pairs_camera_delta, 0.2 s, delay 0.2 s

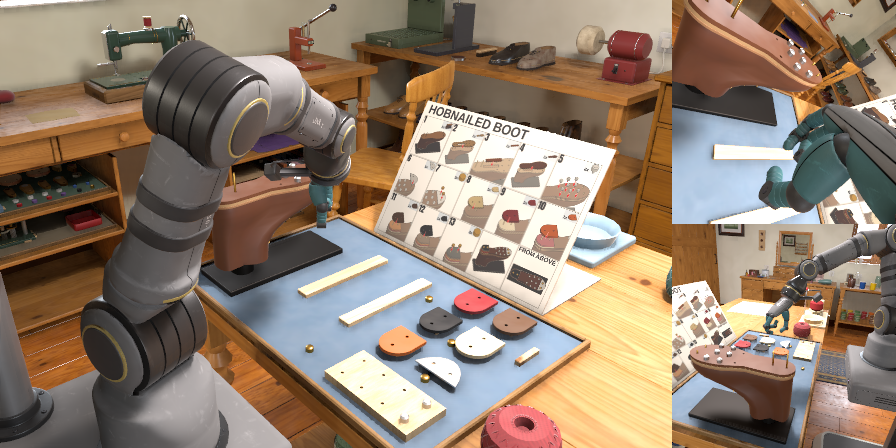R -22 -3 1014, 1 90 44, 2 -44 90, 13, tips 15 22 91, 14 58 92, 5 37 62. Base. Camera 609, -1 -90 -43

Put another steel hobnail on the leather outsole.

position x=+44 y=+85 z=-82 rotation rx=-0.2 ry=-2.0 rz=-1.0 grip=+1 thumb thumb_x=+0 thumb_y=+0 thumb_z=+0 index index_x=+0 index_y=+0 index_z=+0 middle middle_x=+0 middle_y=+0 middle_z=+0 | base forward=+0 left=+0 turn_left=+0.0
